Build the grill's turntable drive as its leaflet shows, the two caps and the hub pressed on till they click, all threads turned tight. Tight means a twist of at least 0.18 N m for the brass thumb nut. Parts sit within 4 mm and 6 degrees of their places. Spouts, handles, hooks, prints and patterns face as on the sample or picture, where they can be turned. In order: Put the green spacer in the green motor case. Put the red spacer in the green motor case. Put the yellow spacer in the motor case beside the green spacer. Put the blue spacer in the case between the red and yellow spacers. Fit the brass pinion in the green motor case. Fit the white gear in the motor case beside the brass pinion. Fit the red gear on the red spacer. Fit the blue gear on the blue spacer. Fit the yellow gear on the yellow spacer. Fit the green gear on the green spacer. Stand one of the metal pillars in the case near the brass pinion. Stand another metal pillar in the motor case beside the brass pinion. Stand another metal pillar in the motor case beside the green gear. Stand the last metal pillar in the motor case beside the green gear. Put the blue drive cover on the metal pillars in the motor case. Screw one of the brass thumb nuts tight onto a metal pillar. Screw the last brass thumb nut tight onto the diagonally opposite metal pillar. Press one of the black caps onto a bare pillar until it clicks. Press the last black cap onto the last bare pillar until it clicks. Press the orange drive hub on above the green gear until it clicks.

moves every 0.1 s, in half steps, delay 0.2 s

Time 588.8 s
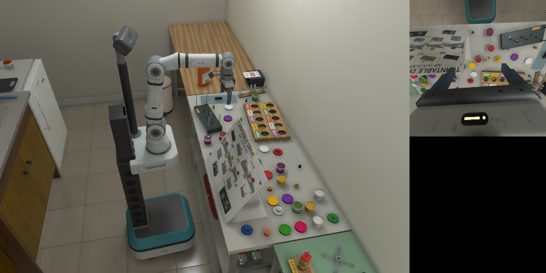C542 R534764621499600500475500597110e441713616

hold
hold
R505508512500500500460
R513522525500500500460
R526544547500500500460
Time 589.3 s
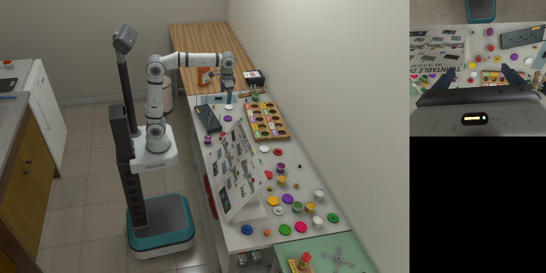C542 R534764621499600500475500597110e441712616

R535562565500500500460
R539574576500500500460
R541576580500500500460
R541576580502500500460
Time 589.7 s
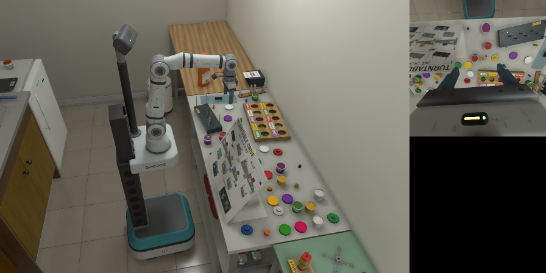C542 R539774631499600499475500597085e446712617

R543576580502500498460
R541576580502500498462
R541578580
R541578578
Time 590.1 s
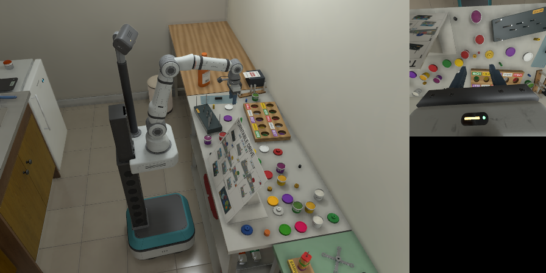C542 R548789647499600499475500597049e458715622

R541580578
R541580576
R539582576
R539584574
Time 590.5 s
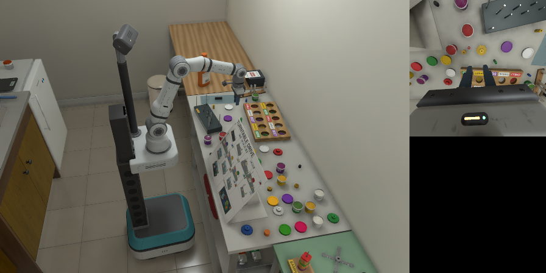C542 R556805662499600500475500597024e471720629

R537586572
R535588569
R533592565
R530596555
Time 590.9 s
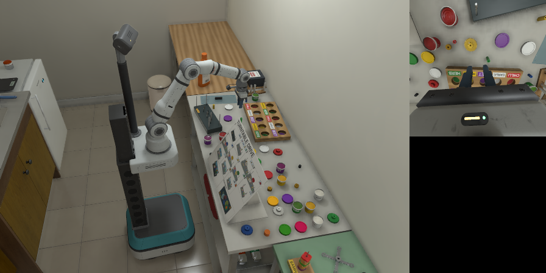C542 R564822677499600500475500597024e484729639

R524594545
R515574529
R507548514
R502522504
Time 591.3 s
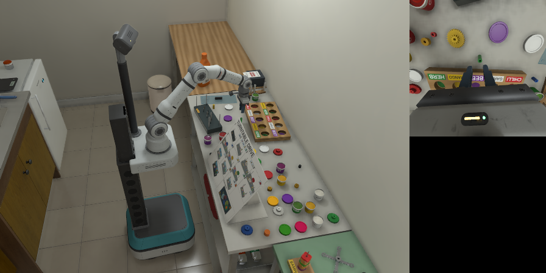C542 R569842688499600499475500597024e494740648

R500510500
hold
hold
hold
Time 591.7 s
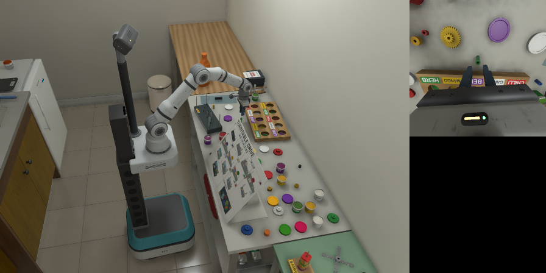C542 R570846689500600500475500597024e497743650

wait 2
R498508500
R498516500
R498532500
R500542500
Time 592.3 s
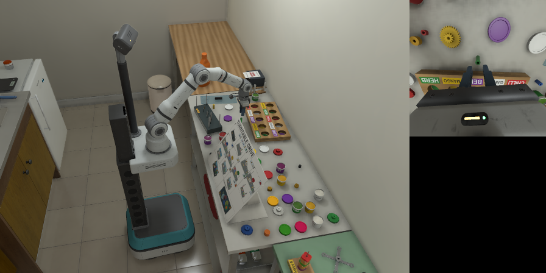C542 R570847689500600500475500597024e497743650

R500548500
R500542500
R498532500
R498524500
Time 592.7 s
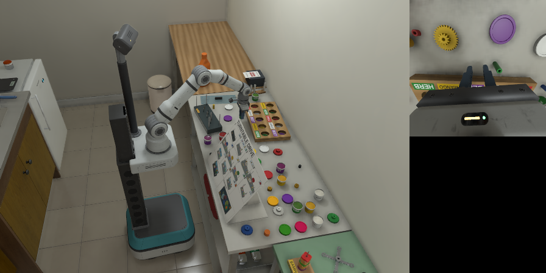C542 R570855689500600500475500597024e500746651

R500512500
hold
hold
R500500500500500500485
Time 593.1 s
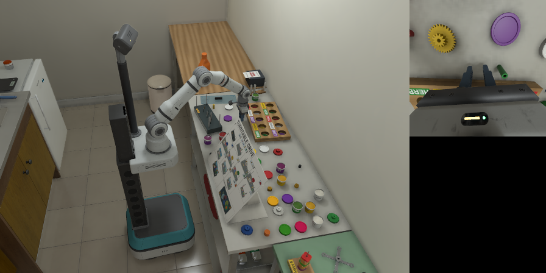C542 R569860689500600500475500597024e501749652

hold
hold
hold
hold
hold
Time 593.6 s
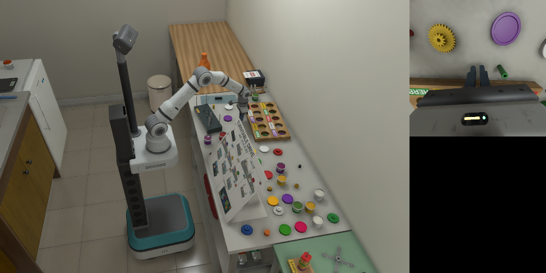C542 R570860689500600500475500597009e501749652

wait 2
R498484500
R498466502500500500516
R499440512
R499428526
R498436554
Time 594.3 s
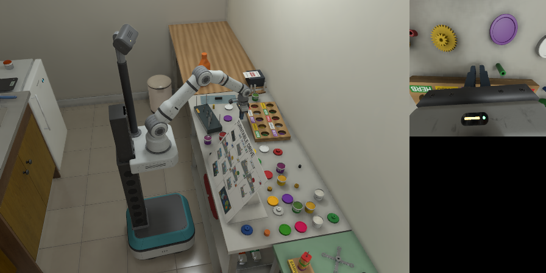C542 R569856689500600500475500597010e500747652

R499458574
R499488568
R500506546
R501510520
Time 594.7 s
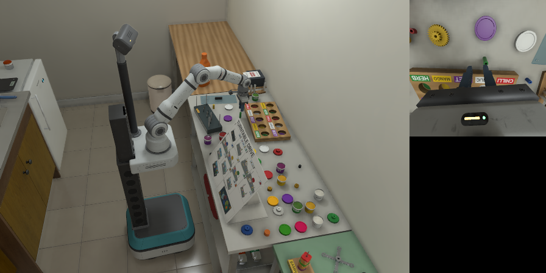C542 R569845700500600500475500597025e497746655

hold
R500500502
hold
hold
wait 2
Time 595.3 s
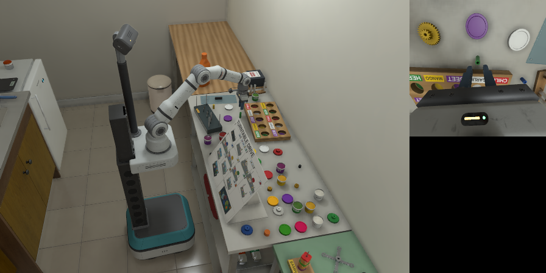C542 R569846705500600500475500597025e498749658

R500508498
R500518500
R500534500
R500544500
R500548500
R500544500
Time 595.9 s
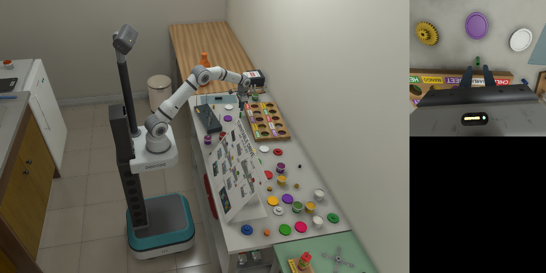C542 R570849705500600500475500597025e499750659

R500536500
R500524500
R500512500
R500504500
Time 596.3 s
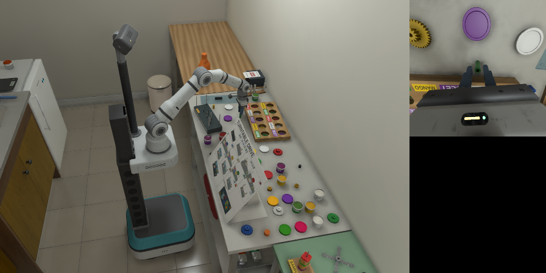C542 R569858705500600500475500597025e501754660

hold
R500500500500500500485
hold
hold
hold
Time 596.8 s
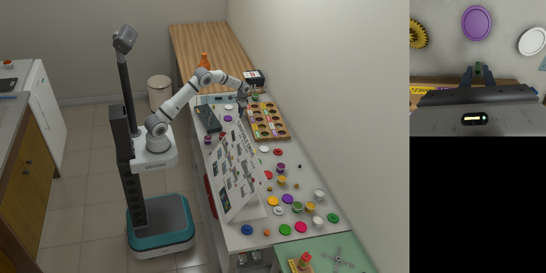C542 R570860705500600500475500597025e502755661

hold
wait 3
R498482500
R498460498
R492424496
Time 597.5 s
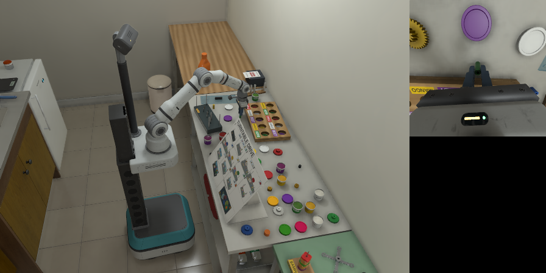C542 R570860705500600500475500597014e502755661

R486400491
R475386487
R463388480500500500500
R449394472
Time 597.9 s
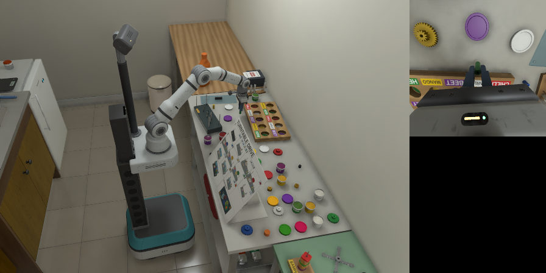C542 R568847704500600500475500597014e498748658

R436402465
R424414457
R416426452
R408440448
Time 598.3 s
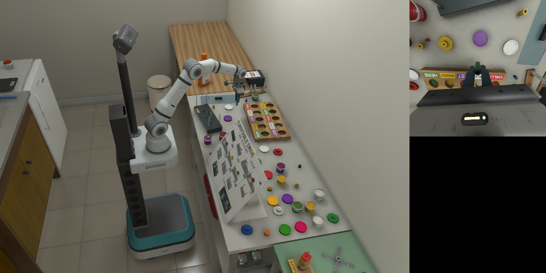C542 R559826699500600500475500597014e486734651

R402452444
R397468442
R395480442
R395498442
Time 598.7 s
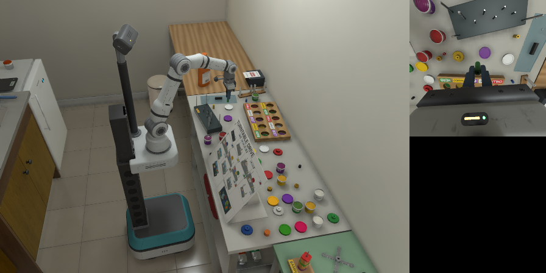C542 R541813689501600500475500597014e468721640

R404512446
R430524459
R461526478
R486520493
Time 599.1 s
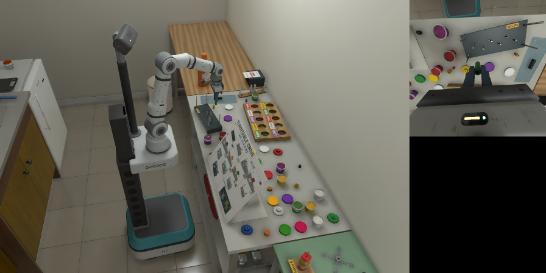C542 R521812677501600500475500597014e451714628

hold
hold
R498500500
hold
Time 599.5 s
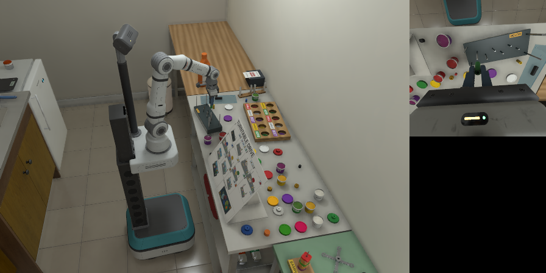C542 R516815674500600500475500597014e448713626

R500500500
hold
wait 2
R500514498
R502528498
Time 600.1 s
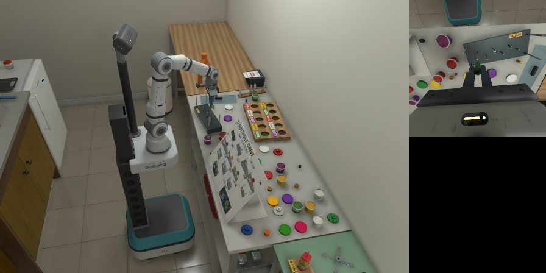C542 R516815674500600500475500597014e448713626

R502538498
R502538498
R500530498
R500524500
